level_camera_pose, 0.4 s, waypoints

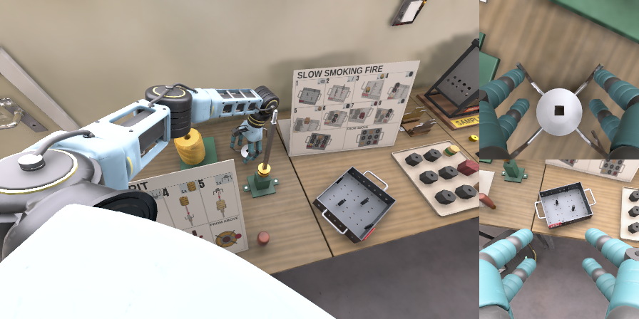R 456 298 1, -25 77 59, 92 0 39, 53, tips 19 -35 131, 19 34 131, -19 35 131, -19 -35 131. L 11 630 442, -30 93 -21, -57 0 82, 70, tips 19 43 131, 19 -43 131, -19 -42 131, -19 43 131. Base. Head 32 57. Camera 675, 0 84 54, 100 0 0
R614574250475577559592500539053t500500500i500500500m500500500r500500500 L503657360470593479443500582070t500500500i500500500m500500500r500500500 B500500500 E500500

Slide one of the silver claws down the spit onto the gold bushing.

Rm500500501r500500501 L503659361470593480443500582058t500498500i500504500m500505500r500496500 E499499
